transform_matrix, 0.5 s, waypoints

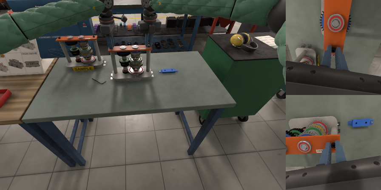R 887 -113 213, 1 1 -100, 17 -99 -1, 12. L 886 95 213, 0 0 -100, -99 15 0, 12. Base. Head -6 45. Camera 149 -8 575, 69 -7 -72, -10 -100 0
right matrix: 0.986 0.168 0.011 0.887 0.168 -0.986 0.011 -0.113 0.012 -0.009 -1.000 0.213; gripper: 0.012
left matrix: -0.147 -0.989 0.000 0.886 -0.989 0.147 -0.004 0.095 0.004 -0.001 -1.000 0.213; gripper: 0.012
base: 0.000 0.000 0.000
head: -0.097 0.793

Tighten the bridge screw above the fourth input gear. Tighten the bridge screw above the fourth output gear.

right matrix: 0.629 -0.777 -0.001 0.885 -0.777 -0.629 0.003 -0.115 -0.003 -0.001 -1.000 0.214; gripper: 0.000
left matrix: -0.932 -0.362 0.000 0.886 -0.362 0.932 0.001 0.098 0.000 0.001 -1.000 0.215; gripper: 0.000
